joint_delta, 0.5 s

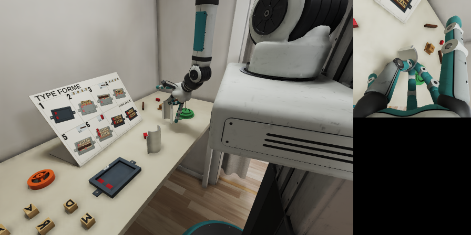R joints 50 44 135 -21 -43 90, 420 -327 990, 61 -33 -72, -48 -88 0, 1, tips 0 -7 146, 100 -32 140, 6 7 147, -6 7 148, -100 -32 140. Torso joints 881. Base. Camera 149 403 1316, 28 -84 -47, -95 -32 2

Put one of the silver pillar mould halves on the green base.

R496461523614517506499t500511493i500500501m490488490r509488492l500500501 B500500500
